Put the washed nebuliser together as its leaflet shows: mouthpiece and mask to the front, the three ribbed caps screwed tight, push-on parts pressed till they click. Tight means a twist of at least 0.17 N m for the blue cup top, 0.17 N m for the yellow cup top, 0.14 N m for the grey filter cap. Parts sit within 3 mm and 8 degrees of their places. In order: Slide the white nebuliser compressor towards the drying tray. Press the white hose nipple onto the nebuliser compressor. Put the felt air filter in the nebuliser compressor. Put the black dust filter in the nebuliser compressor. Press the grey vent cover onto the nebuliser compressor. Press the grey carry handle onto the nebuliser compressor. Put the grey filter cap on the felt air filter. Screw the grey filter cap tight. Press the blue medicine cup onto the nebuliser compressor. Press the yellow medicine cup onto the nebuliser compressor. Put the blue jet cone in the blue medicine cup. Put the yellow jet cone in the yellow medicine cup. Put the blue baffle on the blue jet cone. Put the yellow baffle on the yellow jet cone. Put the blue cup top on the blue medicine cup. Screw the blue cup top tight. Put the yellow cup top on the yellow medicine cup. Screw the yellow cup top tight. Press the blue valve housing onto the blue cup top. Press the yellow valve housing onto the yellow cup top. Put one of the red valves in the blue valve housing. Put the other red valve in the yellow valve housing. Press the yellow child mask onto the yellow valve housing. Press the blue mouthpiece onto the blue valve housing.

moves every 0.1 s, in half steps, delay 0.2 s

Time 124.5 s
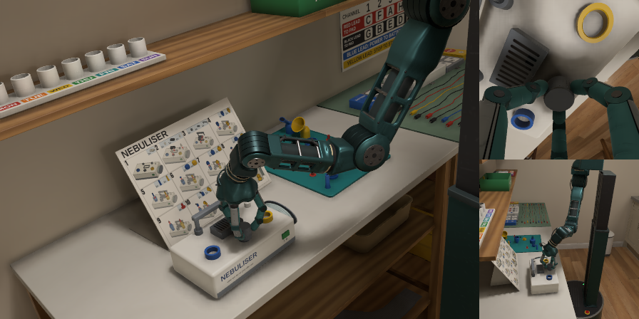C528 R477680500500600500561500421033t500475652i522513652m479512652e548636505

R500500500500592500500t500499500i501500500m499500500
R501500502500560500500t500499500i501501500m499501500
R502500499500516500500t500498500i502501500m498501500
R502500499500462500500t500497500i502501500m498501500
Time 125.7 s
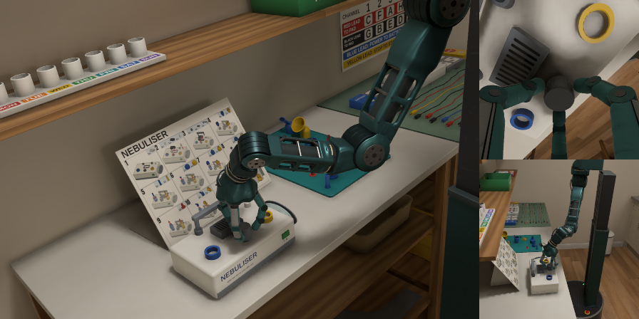C528 R477681500500600500586500449040t500472652i525514652m476514653e555640509

R500500500498478501500t500499500i496497500m501500500
Rt500504498i495497498m507496497
R502502499500508500500t500509496i489494495m513493494
R500502500500542500500
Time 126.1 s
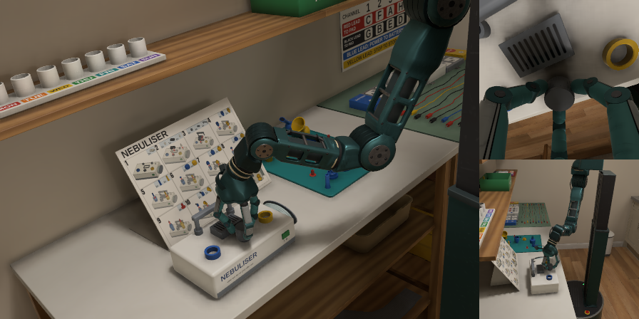C528 R477680501500600500599500483035t500473653i522513653m478513653e557641511

R500500500502578499500
R500500500502596499500
R500500500500600500500t500509497
R500500500500600500500t500510497i488493495m513492494
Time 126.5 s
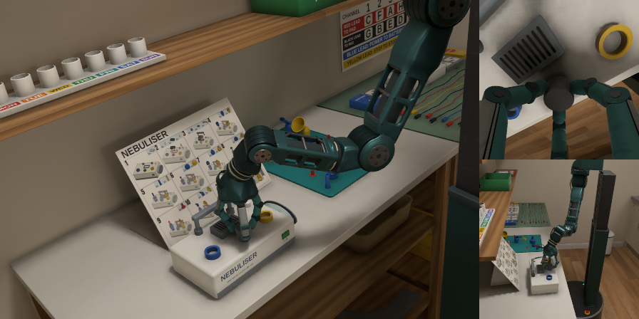C528 R477680501500600500585500448033t500475652i521512652m479512652e553639508

R500500500500600500500t500508497i490495496m511494495
R500500500500600500500t500503499i497498499m504498499
R500500500500594500500t500499500i501500500m499500500
R500500500502560499500t500498500i501501500m499501500
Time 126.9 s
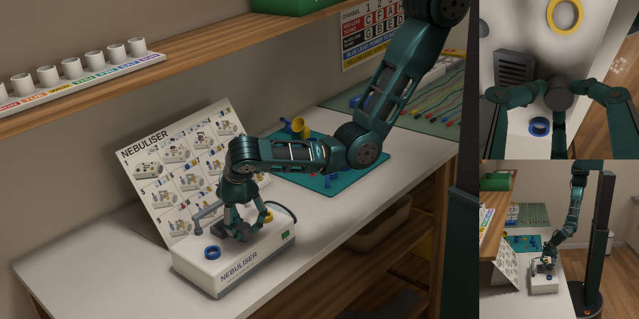C528 R477681501500600500528500404033t500475652i521512652m479512653e543632503

Rt500498500i502501500m499501500
Rt500498500i502501500m498501500
Rt500497500i503502500m497502500
Rt500498500
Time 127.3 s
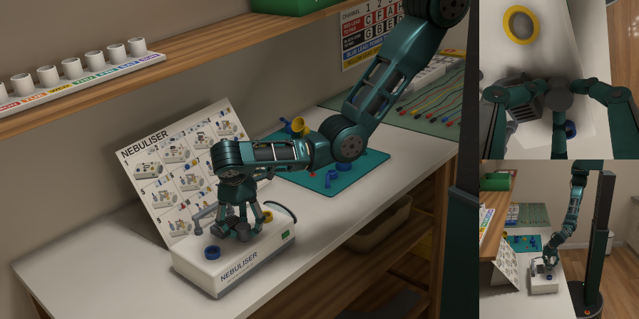C528 R477681500500600501493501400037t500473652i523513652m477513653e539629502

R500500500498488501500m497502500
R500500500498452501500
R500500500500418500500t500499500m499500500
R502500499500402500500
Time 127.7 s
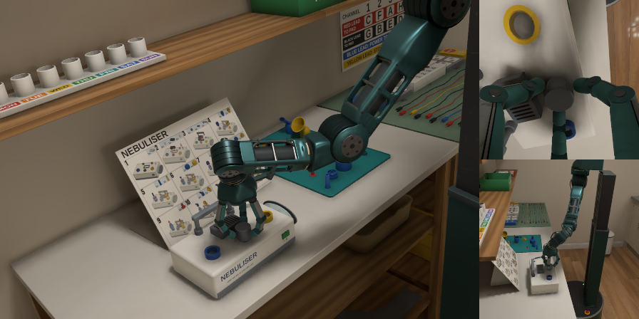C528 R477681500500600500501500400043t500470652i526515652m474515653e541631503

R503500501500400500500
R501500502500400500500
R501500502500400500500t500504500i497498500m504497500
R501500502501400502500t500505500i496497500m505497500
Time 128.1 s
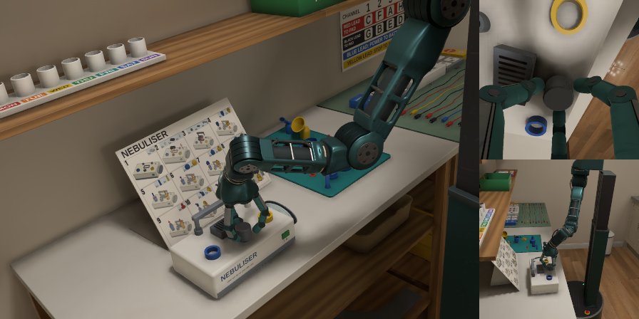C528 R477681500500600500565499424044t500469652i526515652m473515653e551638507

R501500502501414502500t500505500m505497500
R500500500500448500500t500505500i496497500m505497499
Rt500500499i499500500m505497500
Rt500502499i497498499m503498499
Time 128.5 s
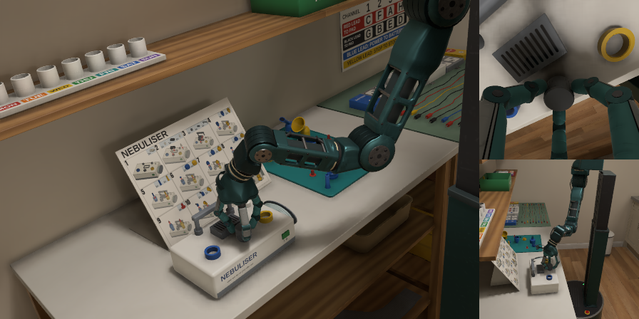C528 R477681500500600500597500475036t500473653i523513653m477513653e556641510

R500500500500514500500t500507497i491495496m508495496
R501500502500550500500t500510497i487493494m511494494
R501500502500582500500
R500500500500596500500i489494495
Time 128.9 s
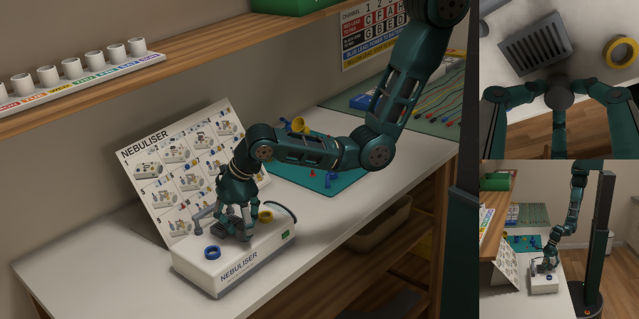C528 R477681500500600500597500475033t500474652i522513653m479512653e556641510

R500500500500600500500t500510497i488493495m512493495
R500500500500602500500t500511496i487492494m513492494
R500500500500602500500t500507497i491495496m509495496
R500500500502600499500t500502499i498499499m502499499
